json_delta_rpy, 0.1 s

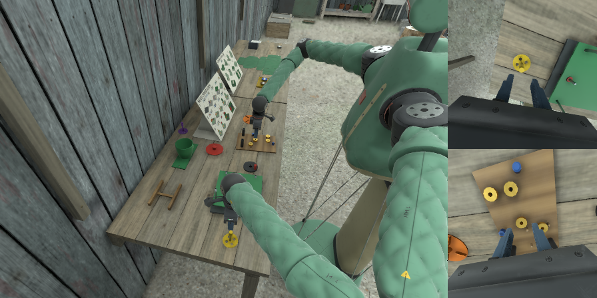R 561 -278 64, 0 0 -100, -9 100 0, 40. L 566 395 141, 0 -1 -100, 9 -100 1, 36. Base. Camera 485 890 944, 17 -73 -66, -97 -24 2

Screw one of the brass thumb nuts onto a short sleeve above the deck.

{"right": {"position": {"x": -0.1, "y": 0.2, "z": -3.5}}}
